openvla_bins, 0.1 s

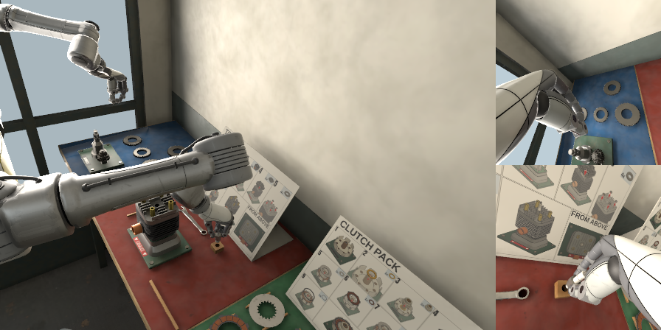R -97 226 1113, -11 81 58, 99 3 16, 6, tips 16 35 134, 17 67 136, 7 48 68, -11 46 60. L -480 -236 1261, -11 81 58, -40 49 -77, 0, tips 19 -44 122, 20 -57 124, 7 -47 74, -11 -45 65. Base. Camera 1757, 11 -81 -58

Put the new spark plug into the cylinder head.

123 118 122 129 121 123 0 128 128 128 128 128 128 128 128 128 128 128 128 128 128 128 128 128 128 0 128 128 128 128 128 128 128 128 128 128 128 128 128 128 128
